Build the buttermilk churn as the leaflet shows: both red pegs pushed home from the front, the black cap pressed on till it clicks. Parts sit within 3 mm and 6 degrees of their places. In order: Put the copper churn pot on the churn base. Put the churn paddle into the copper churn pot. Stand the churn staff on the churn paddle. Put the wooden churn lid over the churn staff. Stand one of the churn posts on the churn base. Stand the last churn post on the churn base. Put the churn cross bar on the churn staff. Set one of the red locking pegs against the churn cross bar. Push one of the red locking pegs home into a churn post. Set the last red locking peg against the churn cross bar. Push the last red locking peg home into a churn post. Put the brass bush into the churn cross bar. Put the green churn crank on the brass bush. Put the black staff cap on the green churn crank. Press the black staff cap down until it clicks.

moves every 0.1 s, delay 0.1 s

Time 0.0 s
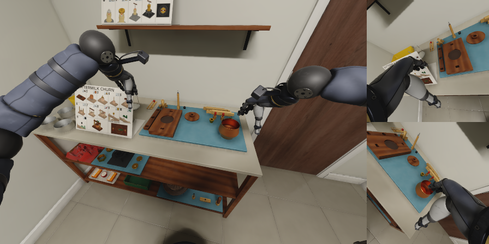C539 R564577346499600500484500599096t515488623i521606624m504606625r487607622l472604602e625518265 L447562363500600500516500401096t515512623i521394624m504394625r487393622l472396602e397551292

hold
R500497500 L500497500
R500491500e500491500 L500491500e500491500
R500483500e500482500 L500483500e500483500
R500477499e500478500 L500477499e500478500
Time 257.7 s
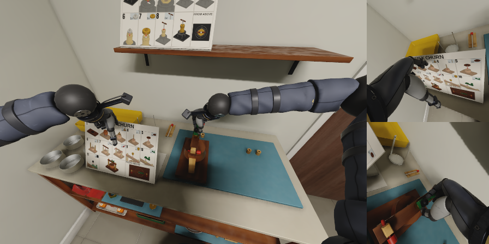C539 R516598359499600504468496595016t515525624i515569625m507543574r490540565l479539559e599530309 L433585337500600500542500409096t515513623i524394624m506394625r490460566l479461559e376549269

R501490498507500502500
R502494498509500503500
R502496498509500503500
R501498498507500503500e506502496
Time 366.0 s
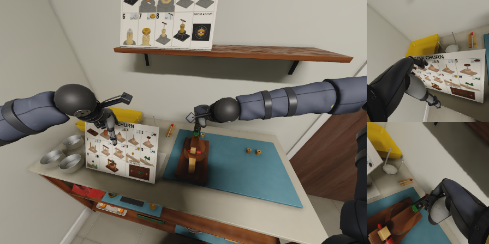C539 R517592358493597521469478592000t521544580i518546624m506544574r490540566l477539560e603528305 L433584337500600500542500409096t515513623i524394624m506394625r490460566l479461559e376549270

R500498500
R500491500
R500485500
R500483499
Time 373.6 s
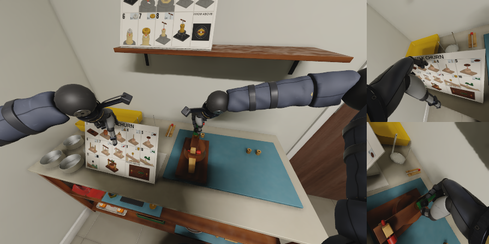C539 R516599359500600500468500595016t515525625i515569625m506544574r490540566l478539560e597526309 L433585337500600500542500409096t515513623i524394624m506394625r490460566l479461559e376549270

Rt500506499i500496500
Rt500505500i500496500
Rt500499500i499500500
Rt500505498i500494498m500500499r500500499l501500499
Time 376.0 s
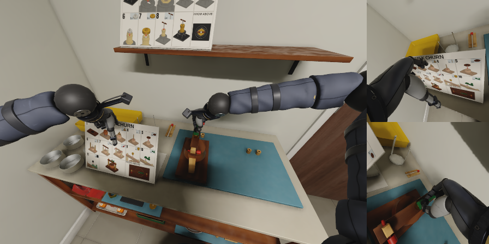C539 R516599359498600503468496595005t516534624i516563625m507545563r490543556l478542550e598527308 L433585337500600500542500409096t515513623i524394624m506394625r490460566l479461559e376549269

hold
R501500499501500501500
hold
R500501500501500501500
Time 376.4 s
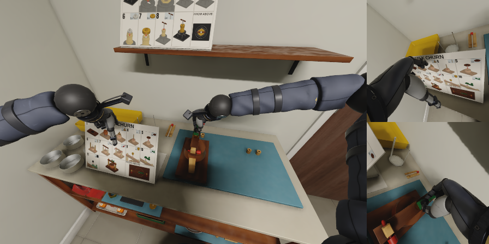C539 R516599359497600505468494595005t516534624i516563625m507545563r490543556l478542550e599528308 L433585337500600500542500409096t515513623i524394624m506394625r490460566l479461559e376549270

R500501500502500501500
hold
hold
hold
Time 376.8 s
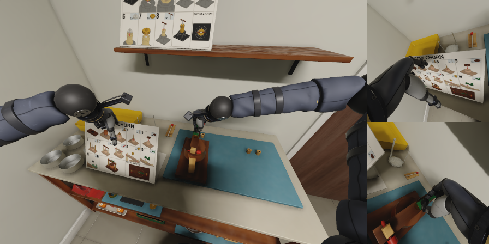C539 R516599359496600507468492595005t516534624i516563625m507545563r490543556l478542550e600528308 L433585337500600500542500409096t515513623i524394624m506394625r490460566l479461559e376549270

Rt501508498i501492498
Rt500499500i500499500
Rt500498500i500501500
Rt500497500i500503500
Rt500497500i500504500
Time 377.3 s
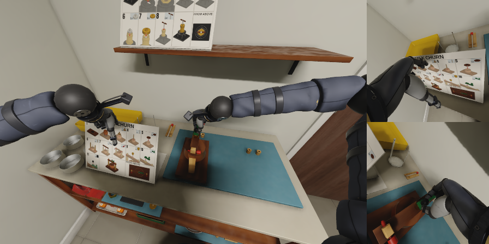C539 R516599359496600507468492595008t516532624i516565625m507545563r490543556l478542550e600528308 L433585337500600500542500409096t515513623i524394624m506394625r490460566l479461559e376549270

Rt500497500i500504500
Rt500495500i500501500m500499504r500500503l500499503
Ri499500500m500498507r500499504
Rt500497500m500498507r500498507l501498506
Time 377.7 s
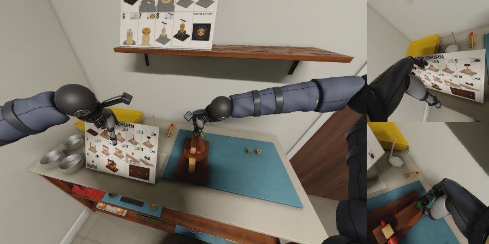C539 R516599359496600507468492595013t515527624i516568625m507544565r490542557l478541552e600528308 L433585337500600500542500409096t515513623i524394624m506394625r490460566l479461559e376549270

Ri500501500m500500506l500499503
Rt500499500i500501500m500500502r500500504
Rm500500502r500500502l500500502
Rm499500502r500500502
hold
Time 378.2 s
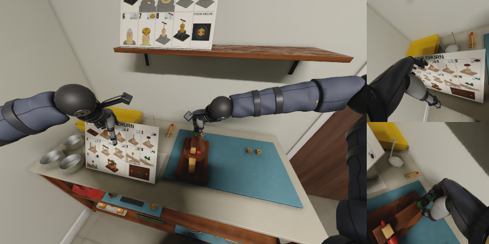C539 R516599359496600507468492595015t515525624i515569625m507543572r490541564l478540557e600528308 L433585337500600500542500409096t515513623i524394624m506394625r490460566l479461559e376549269

R500495499r500499501l501500502
R500486499m500501501
R501483499503500500500r500500501
R501487498507500501500l500499501
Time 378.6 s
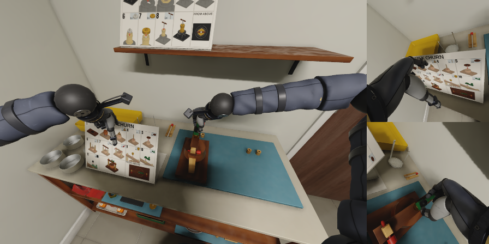C539 R516595359496600508468491594016t515525624i515569625m506543574r490540566l479540559e600527307 L433585337500600500542500409096t515513623i524394624m506394625r490460566l479461559e376549269

R501492498509500502500
R502495498509500502500
R501497498506500501500e504499497
hold
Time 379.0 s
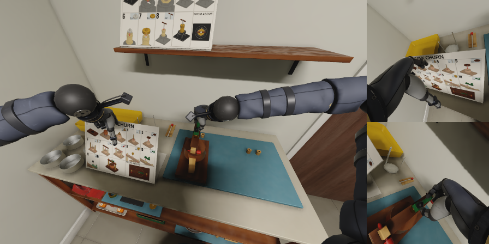C539 R517592358494598519469480593016t515525624i515569625m506543574r490540566l479539560e603528305 L433585337500600500542500409096t515513623i524394624m506394625r490460566l479461559e376549270

R499500500501500500500
R500501500
hold
Rt504501501i500504500m500500501
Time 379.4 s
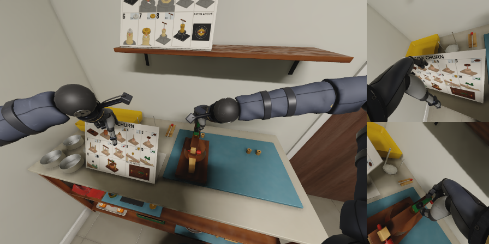C539 R517592358493597521469478592016t515525624i515569625m506543574r490540566l479539560e603527305 L433585337500600500542500409096t515513623i524394624m506394625r490460566l479461559e376549270

Rt528515498i500521500m500500514r500499505l500500501
Rt547534485i503548491m498529546r498507532l500500514
Rt546552468i508562477m496582544r494547553l492523540
Rt519559457m499601513r490592533l483566535
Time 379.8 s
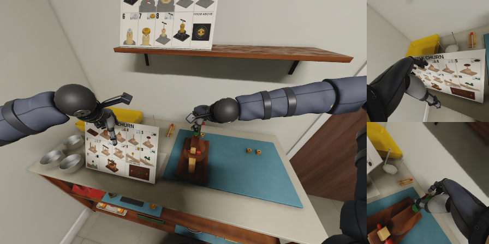C539 R517592358493597521469478592015t544539622i516593625m505546595r491539577l479538564e603527305 L433585337500600500542500409096t515513623i524394624m506394625r490460566l479461559e376549270

Rt493548462i508523484m501575485r490593498l479579509
Rt487526480i505507493r499558477l487555489
Rt491507496i501499501m501507495r502520484l497519489
Rt498493507i494477517m499480512r503496503
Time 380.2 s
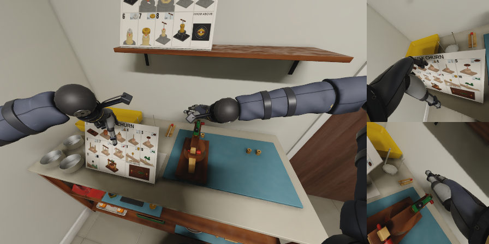C539 R517592358493597521469478592027t560602575i526639602m504648608r480641601l459616591e603527305 L433585337500600500542500409096t515513623i524394624m506394625r490460566l479461559e376549269

Rt494479513i491445527m499432515r503456520l502483509
Rt484466511i493422519m501404483r506412504l511442508
Rt471457501i498434505m503424456r507413465l517426478
Rt472464493i500462497m503466457r505447450l514446459
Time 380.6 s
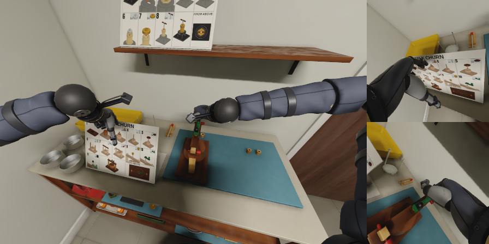C539 R517592358493597521469478592000t547576589i516573629m504560610r486572615l466575603e603527305 L433585337500600500542500409096t515513623i524394624m506394625r490460566l479461559e376549269

Rt481476495i501485497m501493480
Rt490489498i500494498m500498493r501498489l503498485
Rt495498497i500497499m500500495r500500494l501500495
R500501500t498499497r500500496
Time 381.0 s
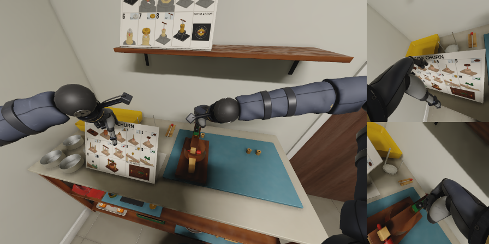C539 R517592358493597521469478592000t523545583i517548624m506543577r490540570l477538561e603527305 L433585337500600500542500409096t515513623i524394624m506394625r490460566l479461559e376549270

R500503501i500500501
R500505501
R500506501
R500507500
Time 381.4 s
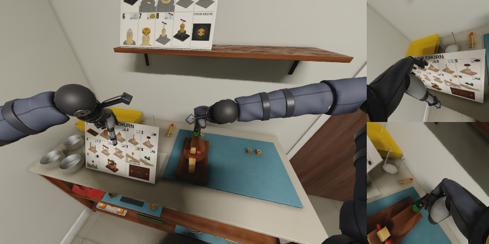C539 R517594359493597521469478592000t521545581i517548624m506544574r490540566l478539559e603528305 L433585337500600500542500409096t515513623i524394624m506394625r490460566l479461559e376549270

R500508500
R500508500
R500508499
R501511498
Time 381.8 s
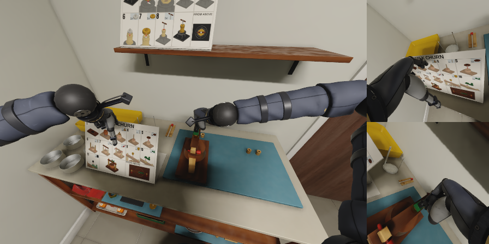C539 R516596359493597522469477592000t521544580i517547624m506544574r490540566l478539559e603530306 L433584337500600500542500409096t515513623i524394624m506394625r490460566l479461559e376549270

R501514499
R502515500
R502515500i500502501
hold
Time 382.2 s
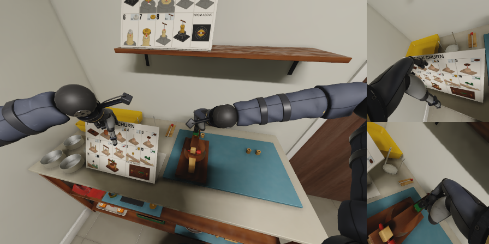C539 R516596359492597523469475592000t521544580i517548624m506544574r490540566l478539559e603531307 L433585337500600500542500409096t515513623i524394624m506394625r490460566l479461559e376549270

hold
Ri500499500
Ri500498499
R502512501i500497499
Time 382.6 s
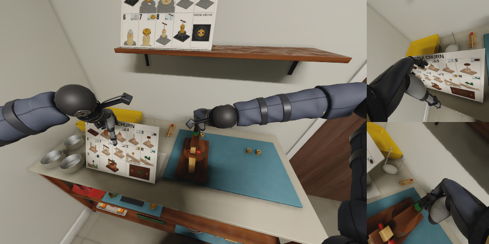C539 R516596359492597524469475592000t521544580i517550625m506544574r490540566l478539559e603531307 L433585337500600500542500409096t515513623i524394624m506394625r490460566l479461559e376549271

R502506501i500499500
R502501501
R501496500e499493498
R501491500e499491497
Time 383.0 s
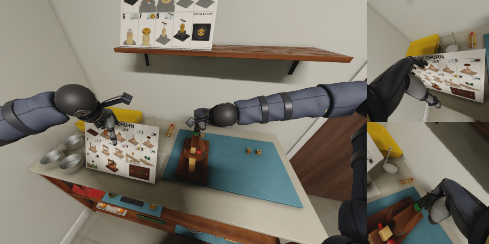C539 R517596358493597522469477592000t521544580i517548624m506544574r490540566l478539559e603530306 L433585337500600500542500409096t515513623i524394624m506394625r490460566l479461559e376549270

R500487500e500492496
R500490499e500495497
hold
hold
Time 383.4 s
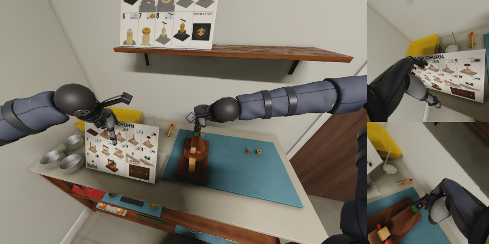C539 R517591358493597521469478592000t521544580i517548625m506544574r490540566l478539559e603527305 L433584337500600500542500409096t515513623i524394624m506394625r490460566l479461559e376549270

hold
R500499500
R500492500
R500485500
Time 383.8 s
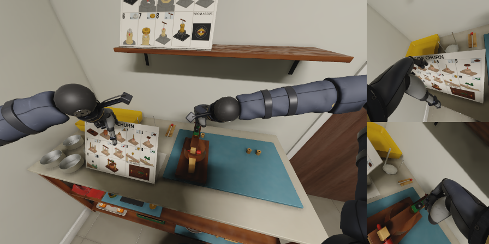C539 R517591358493597521469478592000t521544580i517548625m506544574r490540566l478539559e603527304 L433584337500600500542500409096t515513623i524394624m506394625r490460566l479461559e376549269

R500483500
R500484500
R500491500
R500497500
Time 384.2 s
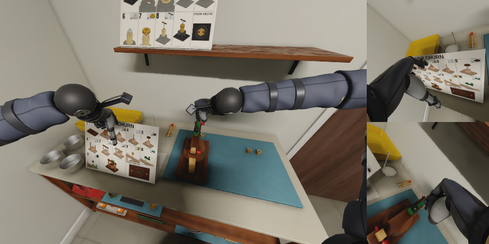C539 R517584358493597521469478592000t521544580i517548625m506544574r490540566l478539559e604524303 L433584337500600500542500409096t515513623i524394624m506394625r490460566l479461559e376549270

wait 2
Rt500500502i500503501
Rt499498518i498517504
Rt496481538i497538504
Rt495458540i498543501l501500500
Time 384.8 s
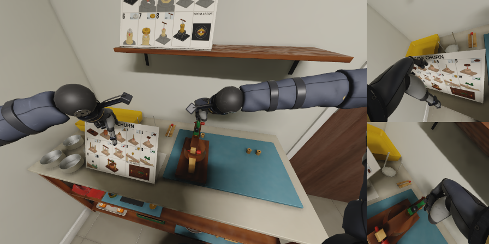C539 R517584358493597521469478592000t521545586i517553626m506544574r490540566l478539559e604524302 L433584337500600500542500409096t515513623i524394624m506394625r490460566l479461559e376549270

Rt495448523i500540495
Rt498463506
Rt499482498
Rt500493498
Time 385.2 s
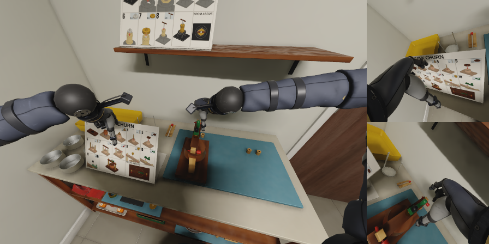C539 R517584358493597521469478592064t515495625i515603625m506544574r490540566l478539559e604524302 L433584337500600500542500409096t515513623i524394624m506394625r490460566l479461559e376549269

hold
Rt500507501i500490502
Rt500517501i500482502
Ri500484501
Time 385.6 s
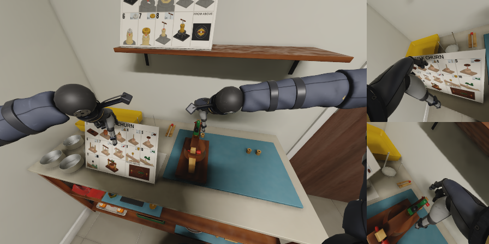C539 R517584358493597521469478592069t515490623i515603624m506544574r490540566l478539559e604524302 L433584337500600500542500409096t515513623i524394624m506394625r490460566l479461559e376549269

Rt500512500i500488500
Rt500514500i500488500
Rt500515500i500488500
Rt500513500i500488500
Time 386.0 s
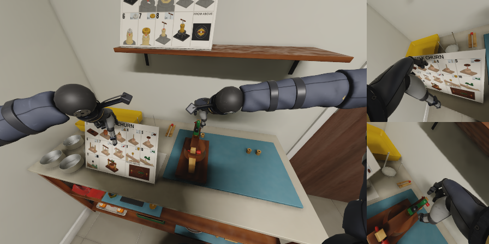C539 R517584358493597521469478592035t515512624i515581625m506544574r490540566l478539559e604524302 L433584337500600500542500409096t515513623i524394624m506394625r490460566l479461559e376549270

Rt500510500i500493500
Rt500502500i500495500
Rt500502500i500496500
Rt500501499i500496499
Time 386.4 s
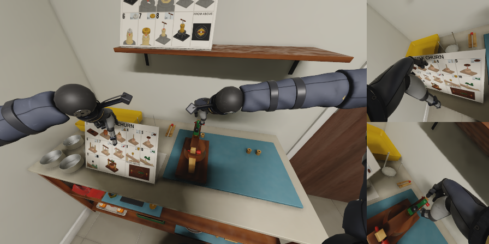C539 R517584358493597521469478592020t515522624i515571625m506544574r490540566l478539559e604524302 L433584337500600500542500409096t515513623i524394624m506394625r490460566l479461559e376549270

Rt500513497i501486497m500500498r500500498l501501498
Rt500503500i500497500m500499500r500500499l501500500
Rt501510498i501490498m500500498r500500498l500500499
Rt500495502i499507502m500500501r500500501l500500501
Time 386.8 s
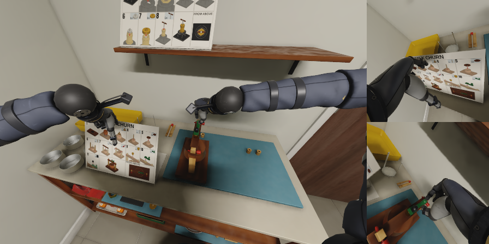C539 R517584358493597521469478592009t515529623i516563624m506543573r490540565l479539559e604524302 L433584337500600500542500409096t515513623i524394624m506394625r490460566l479461559e376549270

Ri499506501
Rm500500502
hold
hold
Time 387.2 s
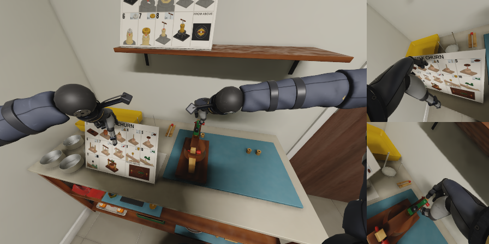C539 R517584358493597521469478592016t515525625i515568625m506544574r490540566l479539559e604524302 L433584337500600500542500409096t515513623i524394624m506394625r490460566l479461559e376549270

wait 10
R500501500498500500500
R499502501497500499500
R499502502497500499500
R499503501496500499500
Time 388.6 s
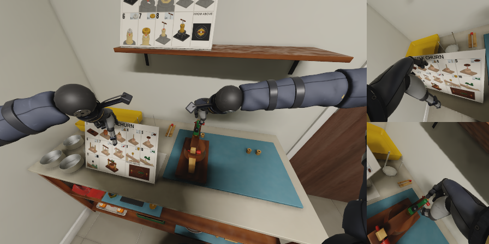C539 R516584358494598519469480593016t515525625i515568625m506544574r490540566l479539559e603524303 L433584337500600500542500409096t515513623i524394624m506394625r490460566l479461559e376549270

R500503501496500499500
R500502501497500499500
R500502501497500499500e495495501
R499502501496500499500
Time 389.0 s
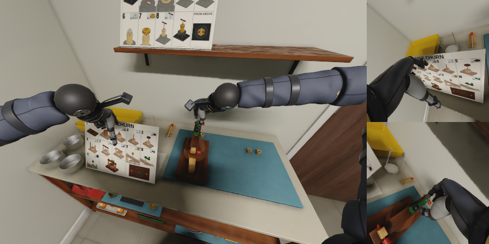C539 R516586359495599514468486594016t515525625i515568625m506544574r490540566l479539559e602523303 L433584337500600500542500409096t515513623i524394624m506394625r490460566l479461559e376549270

R499502501496500498500
R499503501497500498500
R500503501497500499500
R500503501496500499500
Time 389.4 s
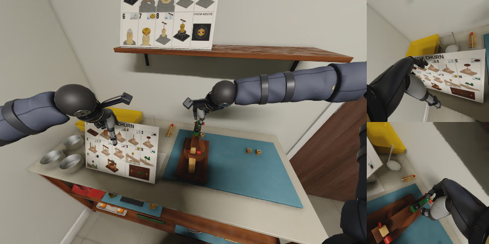C539 R516587359498600508468491594016t515525625i515568625m506544574r490540566l479539559e600522304 L433585337500600500542500409096t515513623i524394624m506394625r490460566l479461559e376549270

R500502501496500499500
R500502501497500499500
R499503501497500499500
R499505501497500499500
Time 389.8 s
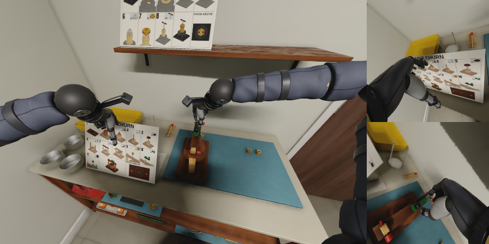C539 R516588359499600503468497595016t515525625i515568625m506544574r490540566l479539559e598522305 L433585337500600500542500409096t515513623i524394624m506394625r490460566l479461559e376549269

R500508501
R501512500
R501515500
R500515500
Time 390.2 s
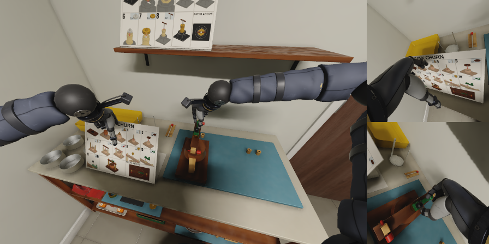C539 R516591360500600500468500595016t515525625i515568625m506544574r490540566l479539559e597523307 L433585337500600500542500409096t515513623i524394624m506394625r490460566l479461559e376549270

R500514500
R500513500
R500508500
R500503499e497497500
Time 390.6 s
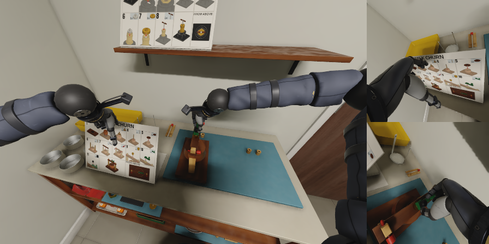C539 R516598360500600500468500595016t515525625i515568625m506544574r490540566l479539559e597526308 L433585337500600500542500409096t515513623i524394624m506394625r490460566l479461559e376549269

Re497497500
hold
Rt500506500i500496500
Rt500507500i500495500
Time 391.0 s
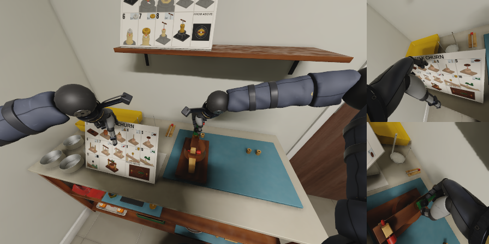C539 R516599360500600500468500595016t515525625i515568625m506544574r490540566l479539559e597526309 L433585337500600500542500409096t515513623i524394624m506394625r490460566l479461559e376549270

Rt500507500i500495500
Rt499506500i500495500
Rt500501499i500497500
Rt501507498i501494498m500500499r500500499
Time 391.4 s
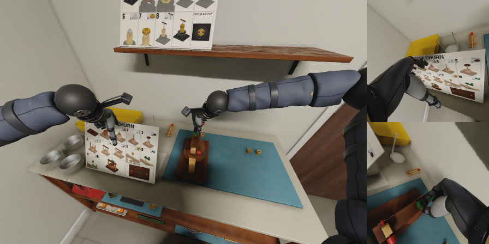C539 R516599360500600500468500595007t515531625i515564626m506544574r490540566l479539559e596526308 L433585337500600500542500409096t515513623i524394624m506394625r490460566l479461559e376549270

Rt501513496i502488496m500500497r500500497l500500498
Rt502518494i503484494l501500497
Rm500500497r500500497
Rt502515495i502486495m500500497r500500497l501501497
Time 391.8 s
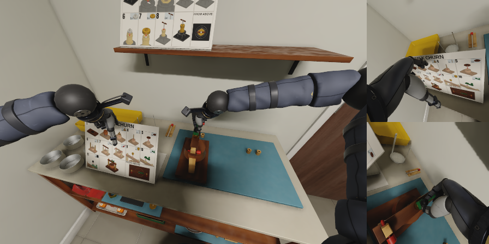C539 R516599360500600500468500595005t515533624i516562625m506544572r490540564l479539558e596526308 L433585337500600500542500409096t515513623i524394624m506394625r490460566l479461559e376549269

Rt501509498i501491498m500500497r500500497
R500499500t501507498i501493498m500500497r500500497l500500498
Rm500500497r500501497l500500498
Rm500500497l500500498
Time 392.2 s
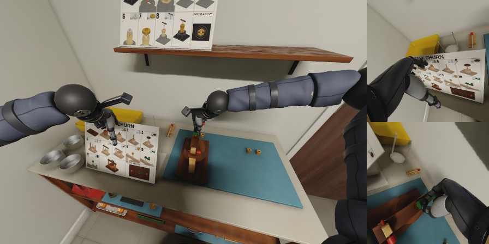C539 R516599360500600500468500595005t515533624i516563625m507544568r490540560l479540555e597526308 L433585337500600500542500409096t515513623i524394624m506394625r490460566l479461559e376549270

Rm500500497r500501498l500501498
hold
hold
Rm500501499r500501499l500501499
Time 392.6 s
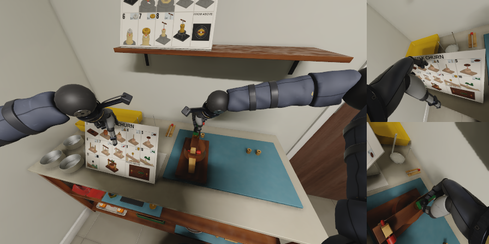C539 R516599360500600500468500595005t515533624i516562625m507544565r490541558l478541552e597526308 L433585337500600500542500409096t515513623i524394624m506394625r490460566l479461559e376549270

R500500500501500500500
R501501499
R501501499501500501500
R501501499501500501500
R500501499502500501500
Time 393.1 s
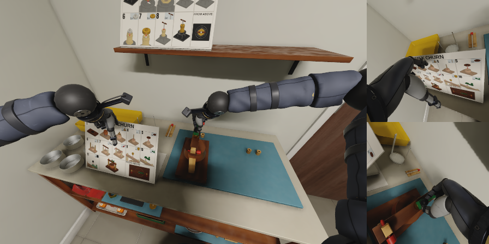C539 R516599359499600501468498595006t515533624i516562625m507545564r490542557l478542551e597526308 L433585337500600500542500409096t515513623i524394624m506394625r490460566l479461559e376549270

hold
R500500499501500500500
R501501499501500500500
hold
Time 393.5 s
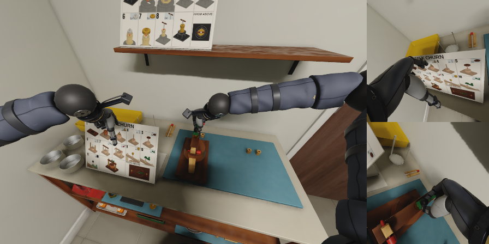C539 R516599359499600503468496595006t515533624i516562625m507545564r490542557l478542551e598527308 L433585337500600500542500409096t515513623i524394624m506394625r490460566l479461559e376549270

R501501500501500501500
hold
hold
Rt502509497i501491497m500500499r499501499
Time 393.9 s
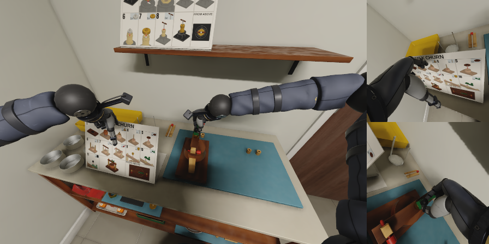C539 R517599359498600505468495595005t515533624i516562625m507545564r490542557l478542551e599527308 L433585337500600500542500409096t515513623i524394624m506394625r490460566l479461559e376549270

Rt501506499i500494499
Rt500502500i500498500m499500500r500500501
Rt499499500i500501500m500500501r501499501
Rt500498500i501502500
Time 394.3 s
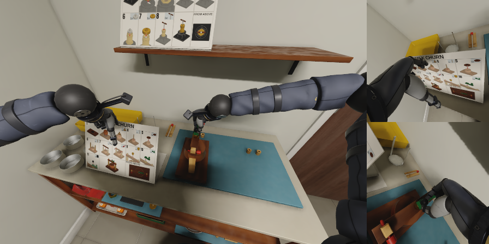C539 R517599359498600505468495595006t516533624i515563625m507545563r490543556l478542551e599527308 L433585337500600500542500409096t515513623i524394624m506394625r490460566l479461559e376549270

Rt500497500i500503500
Rt500496500i500504500
Rt500494500m500500502r500499504l501498502
Rm500499507l501497503
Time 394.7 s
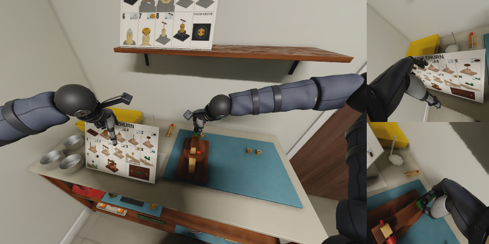C539 R517600359498600505468495595011t515530625i516566626m507545564r491542557l478542551e599527308 L433585337500600500542500409096t515513623i524394624m506394625r490460566l479461559e376549269

Rm500498508r499499503l500498505
Rm500498505r499500502
Rm500500503r500500502l500500503
Rr500500502
